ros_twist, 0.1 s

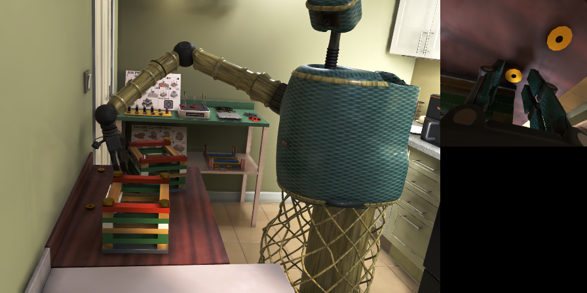R 731 -409 36, -24 2 -97, -6 -100 0, 42. Base. Camera 990 1165 626, -40 -87 -29, -92 39 9

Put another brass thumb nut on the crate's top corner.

twist: {linear: {x: 0.009, y: 0.002, z: -0.027}, angular: {x: 0.00, y: 0.00, z: 0.00}}
gripper: {position: 0.042}
cmd_vel: {linear: {x: 0.000, y: 0.000}, angular: {z: 0.00}}
